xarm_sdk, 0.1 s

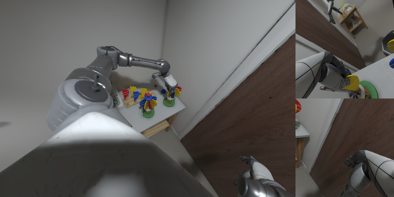R 409 -264 1020, 0 0 -100, 100 0 0, 104, tips 9 -10 133, 25 112 135, 7 113 135, -11 113 131. L 616 283 985, 19 2 -98, 6 100 3, 0, tips 17 -44 134, 24 -60 135, 7 -58 133, -11 -43 71. Base. Head 43 54. Camera 108 52 1604, 43 40 -81, 69 -73 0
right.set_servo_cartesian([408.9, -263.7, 1020.3, -179.9, 0.1, 90.0])
right.set_gripper_position(850)
right.move_thumb(8.8, -10.0, 133.1)
right.move_index(24.9, 112.2, 134.9)
right.move_middle(6.5, 112.7, 135.3)
right.move_ring(-11.4, 113.1, 131.3)
left.set_servo_cartesian([616.0, 283.2, 984.6, 178.4, 11.0, 176.3])
left.set_gripper_position(0)
left.move_thumb(17.4, -43.7, 134.0)
left.move_index(24.2, -59.7, 134.5)
left.move_middle(6.9, -58.0, 132.9)
left.move_ring(-11.0, -43.4, 71.2)
base.move(0.0, 0.0, 0.0)
head.move(43.4, 53.8)

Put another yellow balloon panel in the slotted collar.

right.set_servo_cartesian([409.0, -263.8, 1020.3, -179.9, 0.1, 90.0])
left.set_servo_cartesian([618.1, 269.4, 984.5, 178.5, 11.7, 191.4])
left.move_thumb(20.3, -59.2, 128.2)
left.move_index(23.2, -52.9, 131.8)
left.move_middle(6.3, -51.4, 129.5)
left.move_ring(-11.0, -43.7, 70.4)
base.move(0.0, -0.2, 0.0)
